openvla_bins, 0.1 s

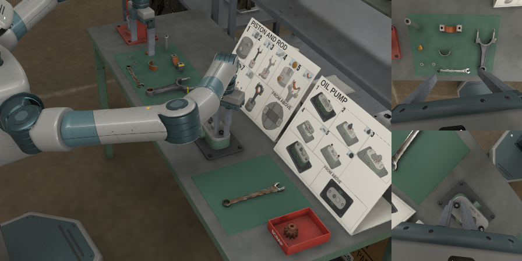R 87 2 1767, -2 79 61, -88 -30 36, 24. L -209 -336 2064, -2 79 61, 55 52 -65, 128. Base. Camera 1958, 2 -79 -61

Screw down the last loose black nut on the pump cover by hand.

128 128 128 129 95 102 48 128 128 128 128 128 128 255 128 128 128
